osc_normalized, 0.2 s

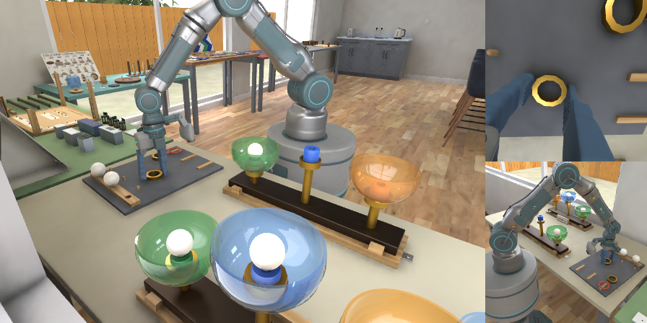R 571 -76 24, -5 -1 -100, -99 -10 5, 54. Base. Camera 737 805 484, -43 -79 -44, -88 47 1

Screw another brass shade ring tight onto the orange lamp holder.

[0.004, -0.002, 0.011, 0.000, 0.000, 0.000, 0.01, 0.000, 0.000, 0.000]
